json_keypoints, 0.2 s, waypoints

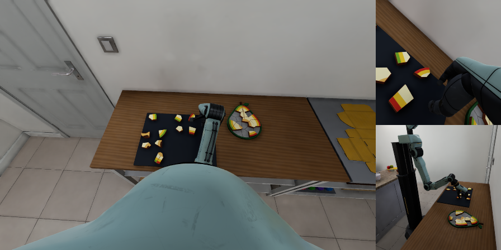R 617 -48 912, 0 -1 -100, 99 15 0, 28, tips 19 23 148, 20 89 150, 8 52 89, -13 49 79. Base. Camera 100 5 1632, 55 4 -83, 7 -100 0
{"arm": {"points": [616.6, -46.8, 1031.6, 593.0, -51.8, 911.6, 640.7, -44.7, 911.6], "thumb": [19.3, 23.4, 148.5], "index": [19.9, 89.3, 150.2], "middle": [8.1, 52.0, 89.1], "ring": [-13.3, 48.7, 79.3]}, "base": [0.0, 0.0, 0.000]}

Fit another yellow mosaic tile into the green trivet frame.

{"arm": {"points": [583.0, 56.9, 1032.5, 563.1, 43.4, 912.5, 603.0, 71.0, 912.5], "thumb": [19.4, 22.7, 148.5], "index": [19.9, 89.2, 150.2], "middle": [8.0, 52.2, 89.1], "ring": [-13.3, 48.7, 78.9]}, "base": [0.1, 0.0, 0.000]}
